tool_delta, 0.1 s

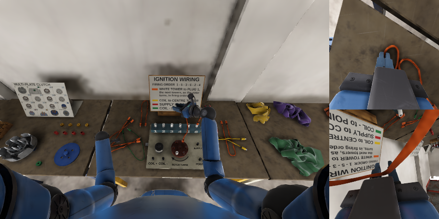R 73 615 501, -64 48 59, -68 0 -74, 23. L -418 898 307, -23 97 -7, -29 0 96, 5. Base. Head 0 52. Camera 912, 0 79 62, 100 0 0

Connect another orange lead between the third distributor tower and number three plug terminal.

R500500500 L500500499500500500520
